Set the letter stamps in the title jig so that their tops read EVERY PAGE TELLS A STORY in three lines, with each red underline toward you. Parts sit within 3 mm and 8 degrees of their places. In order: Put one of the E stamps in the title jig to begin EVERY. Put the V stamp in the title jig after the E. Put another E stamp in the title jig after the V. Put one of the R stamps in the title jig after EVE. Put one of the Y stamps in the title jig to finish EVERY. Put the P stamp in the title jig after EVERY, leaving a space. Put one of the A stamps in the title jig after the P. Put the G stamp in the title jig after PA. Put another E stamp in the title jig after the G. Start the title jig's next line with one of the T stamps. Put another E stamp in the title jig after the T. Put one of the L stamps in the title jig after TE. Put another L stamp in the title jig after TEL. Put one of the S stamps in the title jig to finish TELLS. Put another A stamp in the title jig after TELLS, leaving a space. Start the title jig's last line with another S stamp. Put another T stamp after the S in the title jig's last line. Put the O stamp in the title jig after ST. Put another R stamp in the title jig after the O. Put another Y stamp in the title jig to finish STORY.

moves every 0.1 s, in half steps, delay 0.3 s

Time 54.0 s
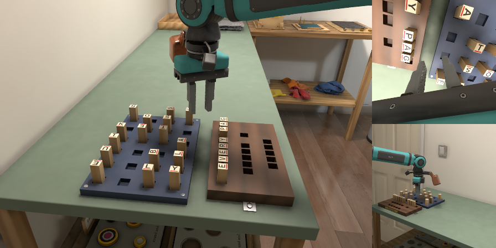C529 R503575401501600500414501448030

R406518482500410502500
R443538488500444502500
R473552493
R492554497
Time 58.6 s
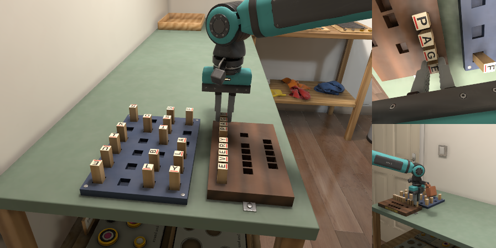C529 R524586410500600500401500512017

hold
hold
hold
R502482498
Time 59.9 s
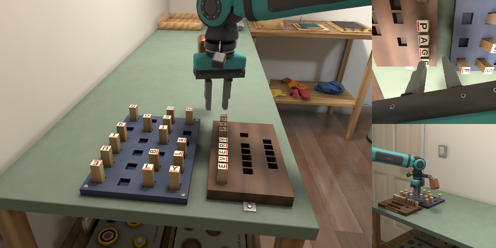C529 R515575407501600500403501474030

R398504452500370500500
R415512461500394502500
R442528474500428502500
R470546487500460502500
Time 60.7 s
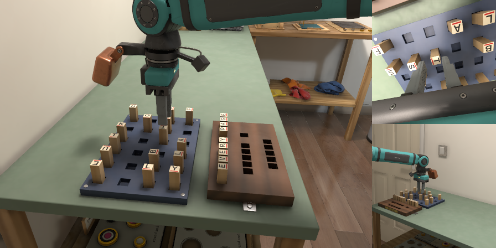C529 R487580395500600500487500401030

hold
hold
hold
R502498500500500500470
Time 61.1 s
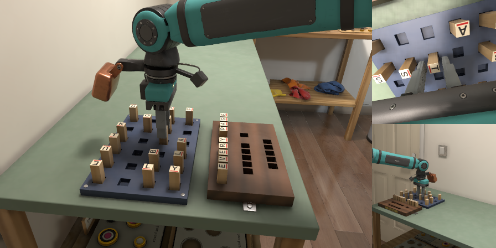C529 R487586395500600500488500401030

hold
hold
hold
R502492498
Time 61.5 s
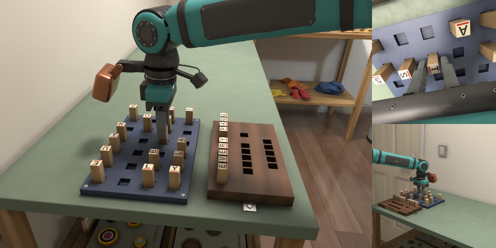C529 R487586395500600500488500401017

R502470498
R504444499
R509418495
R520406489500504500500
R541416474500528500500
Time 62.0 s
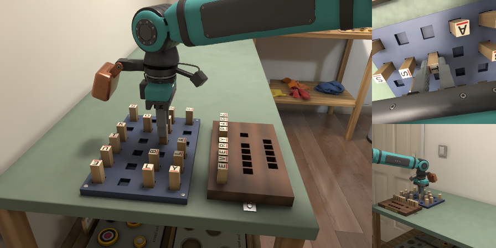C529 R487583395500600500488500401017

R564432458500556500500
R592458438500590500500
R612476426500614500500
R625488418500628500500
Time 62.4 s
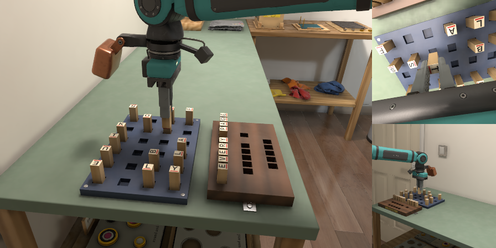C529 R492570392500600500476500403017

R632494415500636500500
R632496413500638500500
R630498414498634500500
R612504428498614500500
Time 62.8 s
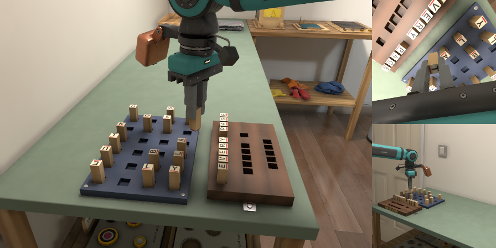C529 R510567379500600500421500438017

R587508444498588500500
R552508466500556498500
hold
R511500494
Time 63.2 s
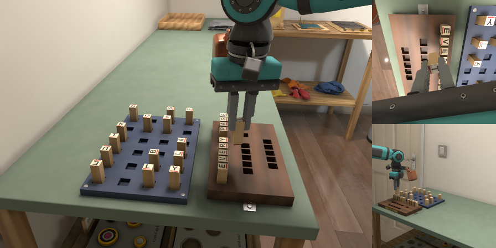C529 R528568367499600500400499500017

hold
hold
hold
R502532500
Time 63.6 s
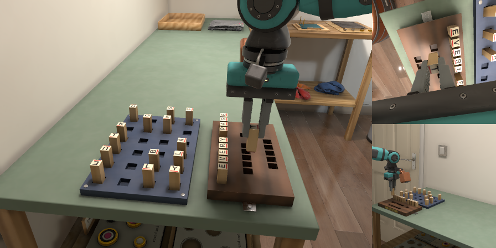C529 R531569365500600500401500512017

R502564500
R502582500
R502576498
R502560498
R502544498
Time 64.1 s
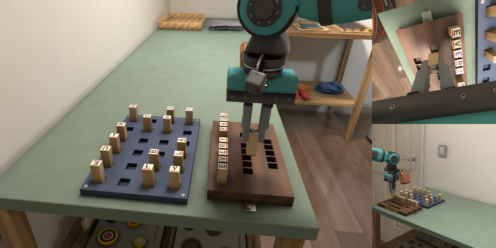C529 R531575365500600500401500512017

R502528500
hold
hold
hold
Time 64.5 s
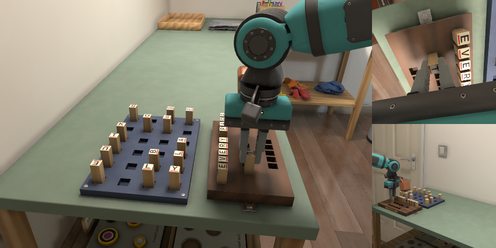C529 R531585365500600500401500512017

R502498498500500500513
hold
hold
hold
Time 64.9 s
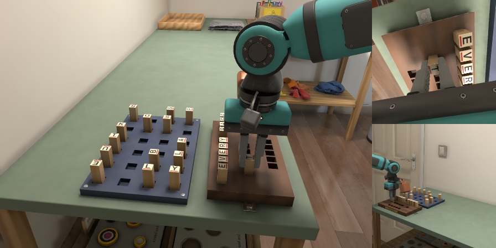C529 R531586365500600500401500512020

R502492500
R502470500
R498446500500498500500
R476436498500484500500
R448440495500466500500
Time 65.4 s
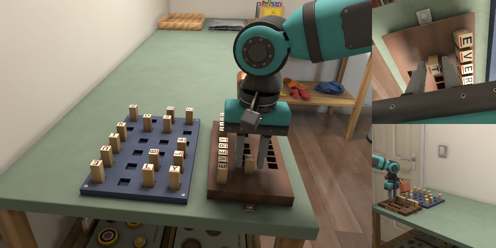C529 R531586365500600500401500512030

R410458493500442500500
R380472492500424500500
R360484491500414500500
R350492489500408502500
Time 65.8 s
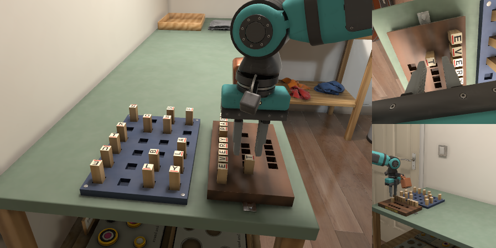C529 R527577365500600500400500502030

R350496489498406502500
R350496489498406502500
R349496491500406502500
R348498489500406502500
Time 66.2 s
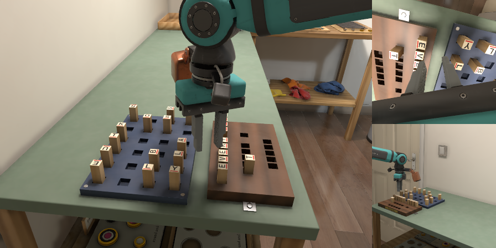C529 R504575364501600500410501456030

R348498489500406502500
R352500489500408502500
R374508491500422502500
R404518494500440502500
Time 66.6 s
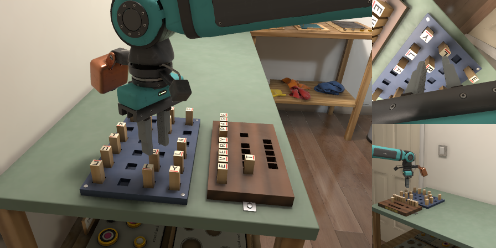C529 R483574362501600500439501421030

R444536497500464502500
R474550498
R492552499
R500546500
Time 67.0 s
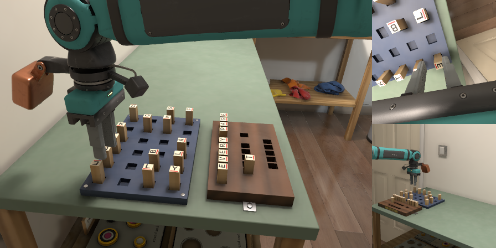C529 R461576361500600500480500402030

R502530500500500500500
hold
hold
hold
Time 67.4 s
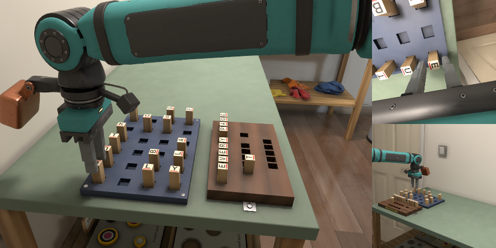C529 R458585360500600500488500401030

hold
R502496498500500500470
hold
hold
hold
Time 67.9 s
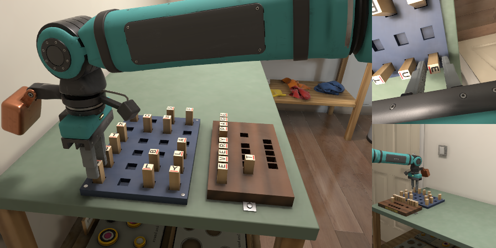C529 R458586361500600500488500401030

R502482500
R502458500
R506430501
R514410500
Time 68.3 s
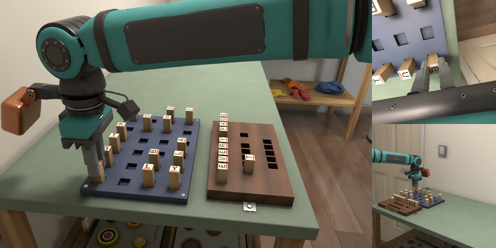C529 R458586360500600500488500401017

R536410504500512500500
R567424509500534500500
R605446514500560500500
R641466518500582500500
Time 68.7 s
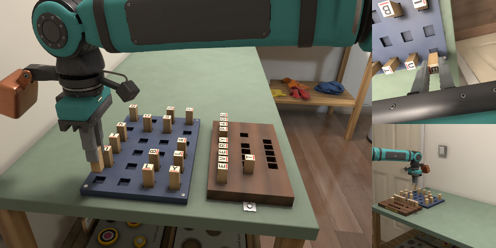C529 R459574361500600500487500401017

R665482522500598500500
R677492524500606500500
R680496524500610500500
R680496524500610500500
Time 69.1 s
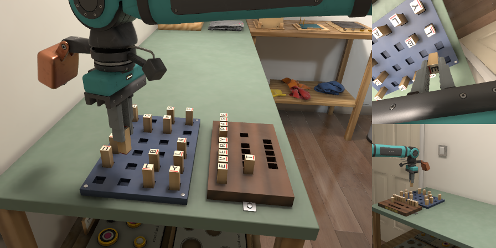C529 R478568364500600500450500414017

R680496524500610498500
R680498524500610498500
R665502522500600498500
R635506517500582498500
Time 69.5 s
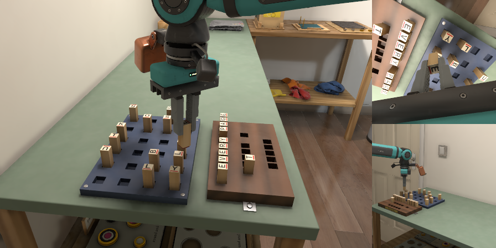C529 R507567368499600499409499458017

R595508512500558498500
hold
R524502504
hold
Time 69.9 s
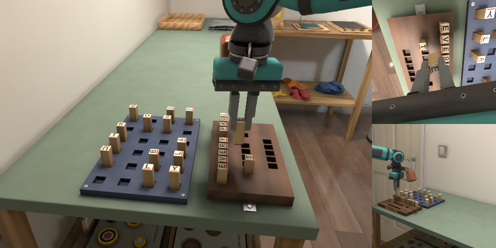C529 R529568370499600499400499506017

hold
hold
R502532498
R502564498
R502582500
